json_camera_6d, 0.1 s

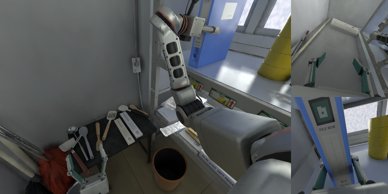R 281 -293 545, 84 -18 52, 53 50 -68, 54. L -239 223 495, -22 -97 -12, 91 -24 33, 104. Head -33 36. Camera 1238, 0 -81 -59
{"right": {"position": [0.281, -0.293, 0.545], "rotation": [0.131, -0.847, -0.516, 0.532, 0.499, -0.684], "gripper": 0.054}, "left": {"position": [-0.239, 0.223, 0.495], "rotation": [0.344, 0.036, -0.938, 0.914, -0.242, 0.326], "gripper": 0.104}, "head": [-0.576, 0.629]}

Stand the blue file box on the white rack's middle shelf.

{"right": {"position": [0.281, -0.295, 0.543], "rotation": [0.129, -0.846, -0.517, 0.533, 0.499, -0.683], "gripper": 0.047}, "left": {"position": [-0.239, 0.222, 0.495], "rotation": [0.345, 0.038, -0.938, 0.914, -0.242, 0.326], "gripper": 0.104}, "head": [-0.577, 0.629]}
